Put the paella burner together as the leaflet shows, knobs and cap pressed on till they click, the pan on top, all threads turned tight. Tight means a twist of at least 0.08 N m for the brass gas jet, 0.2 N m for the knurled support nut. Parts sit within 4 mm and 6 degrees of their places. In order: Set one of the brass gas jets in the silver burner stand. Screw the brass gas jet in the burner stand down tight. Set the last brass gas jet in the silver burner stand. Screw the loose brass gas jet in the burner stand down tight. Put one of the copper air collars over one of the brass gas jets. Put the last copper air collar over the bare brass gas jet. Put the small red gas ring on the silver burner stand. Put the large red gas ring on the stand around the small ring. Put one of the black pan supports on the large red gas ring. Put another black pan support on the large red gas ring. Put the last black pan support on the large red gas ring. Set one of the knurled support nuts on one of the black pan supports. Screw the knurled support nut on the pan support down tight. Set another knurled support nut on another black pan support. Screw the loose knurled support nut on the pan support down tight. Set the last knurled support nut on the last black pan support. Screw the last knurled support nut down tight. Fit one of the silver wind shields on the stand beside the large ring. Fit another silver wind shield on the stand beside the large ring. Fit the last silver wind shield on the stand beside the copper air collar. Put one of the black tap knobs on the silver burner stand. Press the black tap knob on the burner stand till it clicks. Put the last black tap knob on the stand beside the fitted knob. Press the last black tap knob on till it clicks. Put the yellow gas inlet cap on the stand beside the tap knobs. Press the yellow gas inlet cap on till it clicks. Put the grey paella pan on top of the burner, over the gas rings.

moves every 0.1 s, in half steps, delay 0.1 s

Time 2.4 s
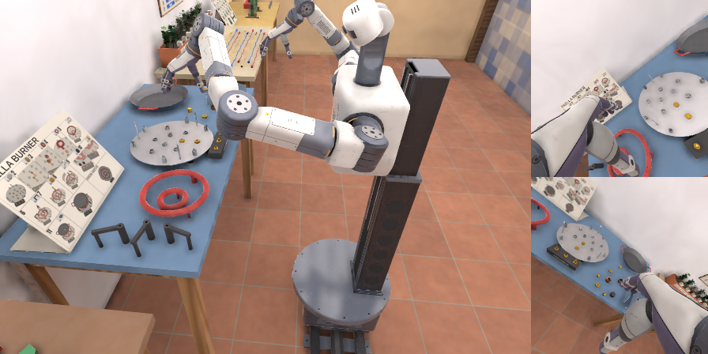C539 R509622611500600500400500510096t515488623i521606624m504606625r487607622l472604602e591629630 L432616515500600500600500490096t515512623i521394624m504394625r487393622l472396602e481600439

hold
Rm500498500
Ri498500500m500481499r500489501l500498501
Ri496500500m500456485r500458494l502476507
Ri495500500m502445462r502437467l506446496
Rm502459456r503449447l507439468
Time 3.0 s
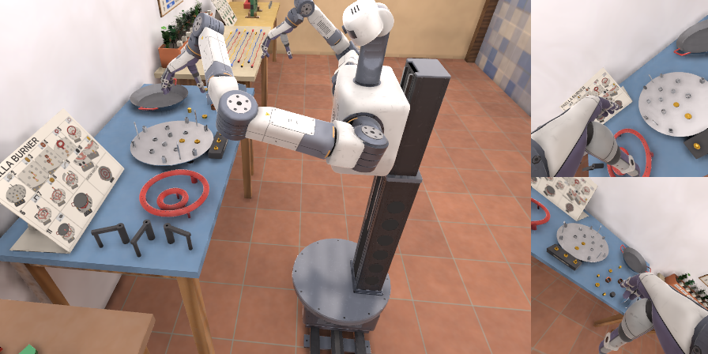C539 R509622611500600500400500510081t515488623i517606624m504561609r488563614l474577609e591629630 L432616515500600500600500490096t515512623i521394624m504394625r487393622l472396602e481600439

Ri498500500m502482469r502477457l505461455
Rl501488464
Rm500499494r500500496l500500486
Rt500501500i500499500m500500495r500501495l500501494
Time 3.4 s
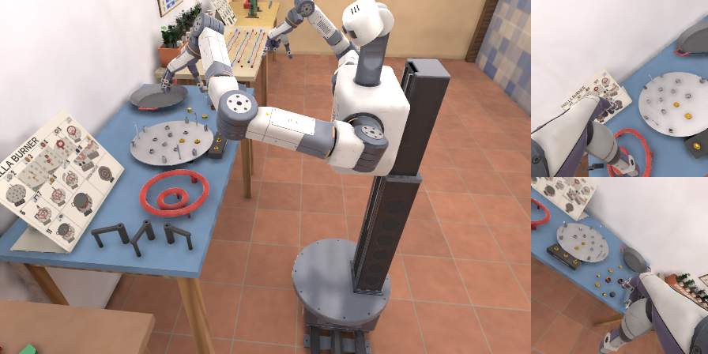C539 R509622611500600500400500510072t515488623i516605624m506543578r490540571l478538563e591629630 L432616515500600500600500490096t515512623i521394624m504394625r487393622l472396602e481600439

R501508496500492500500t500511501i500489501 L506504482500502500500
R504522488500482500500t500514501i500488501 L517512455500504500500
R506536482500472500500t500515501i500485501r500500499e515528494 L525520424500506500500
R507542475500466500500t500513500i500486500 L534526405500508500500
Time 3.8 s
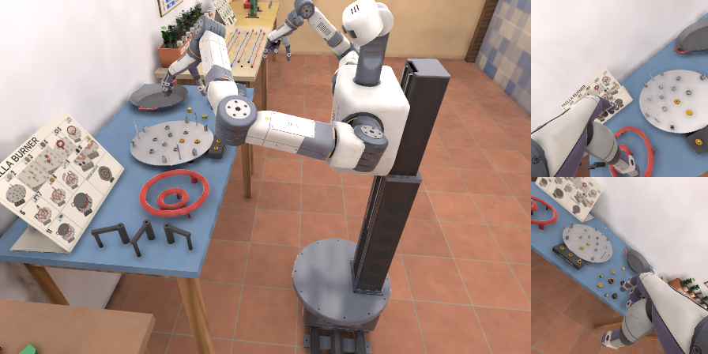C539 R510627609500600500400500496048t515503624i516590625m506544574r490541566l478539560e593631630 L435619505499600500599500487096t515512623i521394624m504394625r487393622l472396602e480603430

R507546475500462500500t500513500i500487500 L536526397500508500500
R507546475500462500500t500513500i500488500 L536526399501508498500
R503548480500464500500t500512500i500488500 L535526401500508497500
R499552482500464500500t500510500i500495500 L536526399498510499500e536528397
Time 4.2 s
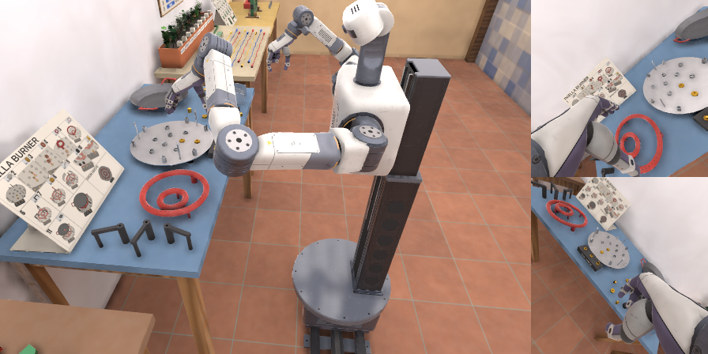C539 R511637604500600500405500470025t515519624i516574625m506543574r490540566l478539560e596637628 L442624484500600500598500481096t515512623i521394624m504394625r487393622l472396602e483610408

R487558490500462500500t500502500i500495500 L536528399498510499500e545524398
R473564499500462500500t500502500i499498500 L536526399501508498500
R452568514500466500500t500504499i500494499r500500499l501501499 L535526401501508498500
R435568526498472499500t501519495i502481495m500500498r500500497l501501498 L534526400498510499500
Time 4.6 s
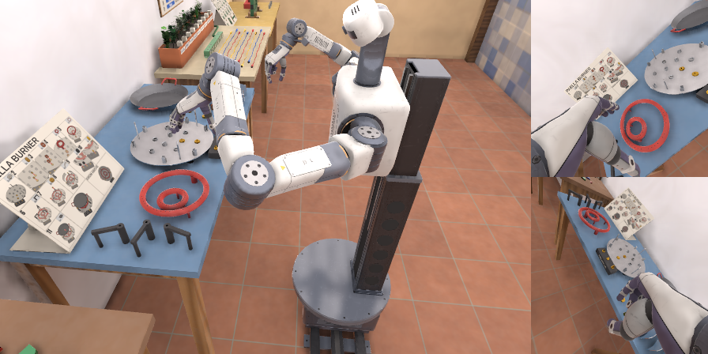C539 R505648604500600500414500449020t515522624i515571625m506543574r490540566l478539560e596637628 L449629465500600501597501476096t515512623i521394624m504394625r487393622l472396602e493616387

R421564538500480500500t500507499i500493499m501500500r500500499l500500499 L535528401498510499500
R416558544500488500500t500496501i499506501m500500501r500500501l500500501 L536528399498508499500
R415552549500492503500 L538526398500508500500
R414548550500494503500 L538526398500508500500
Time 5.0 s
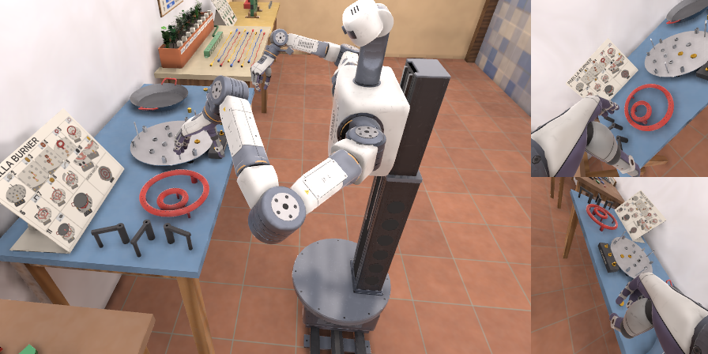C539 R489661613501600499420500439016t515525624i515569625m506543574r490540566l479539560e586628631 L455634445500600500595500470096t515512623i521394624m504394625r487393622l472396602e510622369

R416550551502496501500 L536526399501508498500e613504430
R417556550e418434503 L535526398500510497500e573498460
R423566545500498500500 L535526398500510500500e623496448
R434574540500498503500 L536528399502510501500e634482456
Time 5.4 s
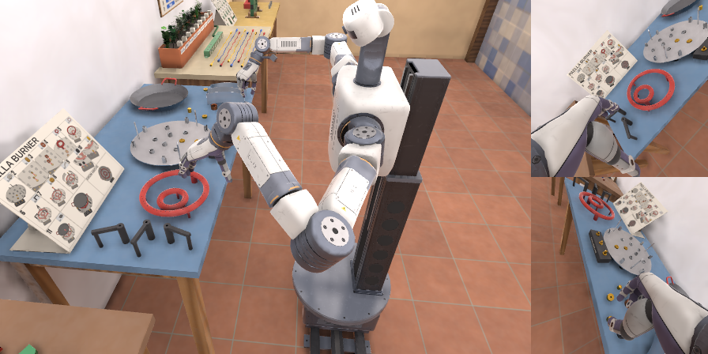C539 R471674624501600499422500437019t515523624i515571625m506543574r490541566l479539560e569616632 L463641422500600500593500463096t515512623i521394624m504394625r487393622l472396602e532623356

R455580526e427464487 L539526396502508501500
R476572515502498501500e450486490 L539526399500508500500
R490548507e475494493 L532524409500506500500
R497524500 L527520425500506500500
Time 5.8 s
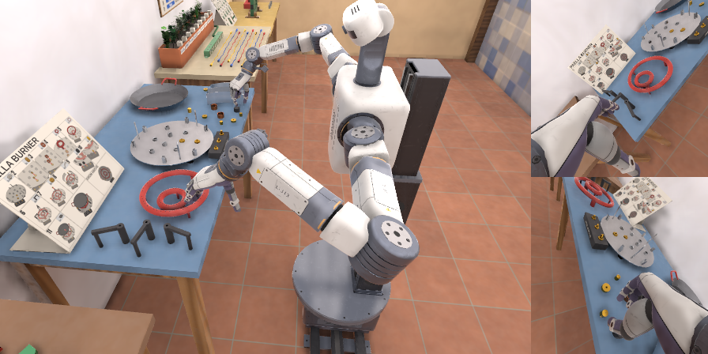C539 R466686627501600500423500436019t515523624i515571625m506543574r490541566l479539560e558611630 L469645404500600500591500458096t515512623i521394624m504394625r487393622l472396602e558619350

R500506500 L516514452
R500500500 L507506478
hold
hold
